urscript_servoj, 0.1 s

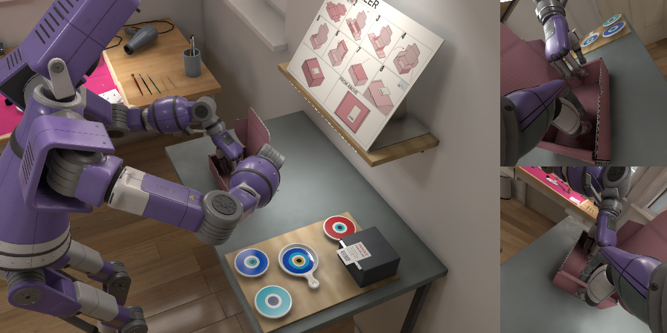R joints 86 34 -79 79 99 -57 -51, 509 -60 844, -5 1 -100, 9 100 0, 12, tips 15 32 123, 22 57 125, 4 60 124, -13 59 121. L joints 52 21 -31 90 53 -73 -35, 508 62 818, 0 -1 -100, -45 89 -1, 4, tips 15 -33 124, 15 -61 125, 7 -43 75, -10 -40 66. Torso joints 451. Base. Camera 45 -1029 1891, 33 67 -66, 90 -44 0
servoj([1.4962, 0.5939, -1.3733, 1.3719, 1.7277, -0.9864, -0.8957]) # right
rq_move(224) # right
set_thumb([0.015, 0.032, 0.123]) # right
set_index([0.022, 0.057, 0.125]) # right
set_middle([0.004, 0.060, 0.124]) # right
set_ring([-0.013, 0.059, 0.121]) # right
servoj([0.9001, 0.3635, -0.5339, 1.5694, 0.9184, -1.2739, -0.6054]) # left
rq_move(244) # left
set_thumb([0.015, -0.033, 0.124]) # left
set_index([0.015, -0.061, 0.125]) # left
set_middle([0.007, -0.043, 0.075]) # left
set_ring([-0.010, -0.040, 0.066]) # left
set_torso([0.451])
set_base([0.000, 0.000, 0.0000])

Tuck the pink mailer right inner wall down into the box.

servoj([1.4880, 0.5736, -1.3752, 1.3425, 1.7232, -0.9838, -0.9065]) # right
rq_move(254) # right
set_thumb([0.016, 0.042, 0.120]) # right
set_index([0.021, 0.049, 0.122]) # right
set_middle([0.004, 0.058, 0.123]) # right
set_ring([-0.013, 0.058, 0.121]) # right
servoj([0.8910, 0.3622, -0.5357, 1.5464, 0.9193, -1.2583, -0.6235]) # left
rq_move(235) # left
set_thumb([0.015, -0.030, 0.124]) # left
set_index([0.014, -0.062, 0.125]) # left
set_middle([0.007, -0.043, 0.074]) # left
set_base([0.000, 0.000, -0.0001])
